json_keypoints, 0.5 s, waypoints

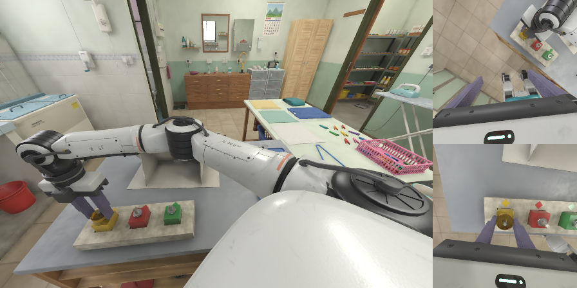R 571 -37 96, 0 0 -100, -78 -62 0, 47. L 426 112 391, 0 0 -100, 0 -100 0, 128. Base. Head -52 34. Camera 125 -69 538, 51 -65 -57, -78 -62 0
{"right": {"points": [572.0, -38.0, 216.3, 597.7, -16.4, 96.3, 545.2, -58.4, 96.3]}, "left": {"points": [425.7, 112.2, 511.4, 425.8, 38.1, 391.5, 425.7, 186.1, 391.4]}, "base": [0.0, 0.0, 0.000], "head": [-0.901, 0.601]}

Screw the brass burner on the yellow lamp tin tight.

{"right": {"points": [571.7, -37.3, 215.9, 598.8, -48.3, 95.9, 544.6, -26.4, 95.9]}, "left": {"points": [425.6, 112.0, 511.4, 425.8, 37.9, 391.5, 425.6, 185.9, 391.4]}, "head": [-0.899, 0.601]}
